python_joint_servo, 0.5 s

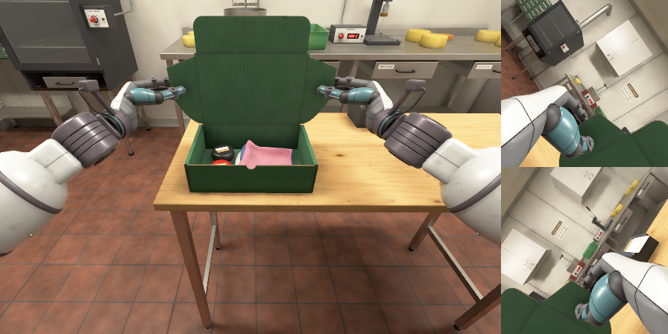R joints 81 54 -43 111 8 -29 148, 886 -201 194, 58 82 1, 82 -58 0, 24, tips 22 34 153, 30 78 155, 6 79 155. L joints 78 51 -38 111 12 -30 141, 886 195 191, 57 -82 0, -82 -57 0, 24, tips 22 -35 154, 30 -80 155, 6 -80 154. Torso joints 289. Base. Head 0 37. Camera 262 0 412, 80 0 -60, 0 -100 0
right.servo_j([1.420, 0.949, -0.757, 1.935, 0.135, -0.514, 2.591])
right.gripper.move(0.024)
right.move_thumb(0.022, 0.034, 0.153)
right.move_index(0.030, 0.078, 0.155)
right.move_middle(0.006, 0.079, 0.155)
left.servo_j([1.362, 0.897, -0.669, 1.933, 0.215, -0.528, 2.455])
left.gripper.move(0.024)
left.move_thumb(0.022, -0.035, 0.154)
left.move_index(0.030, -0.080, 0.155)
left.move_middle(0.006, -0.080, 0.154)
torso.move(0.289)
base.move(0.000, 0.000, 0.000)
head.move(-0.001, 0.650)

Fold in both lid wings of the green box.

right.gripper.move(0.005)
right.move_thumb(0.022, 0.043, 0.153)
right.move_index(0.030, 0.065, 0.155)
right.move_middle(0.006, 0.068, 0.155)
left.gripper.move(0.006)
left.move_thumb(0.021, -0.045, 0.154)
left.move_index(0.030, -0.070, 0.155)
left.move_middle(0.006, -0.070, 0.155)
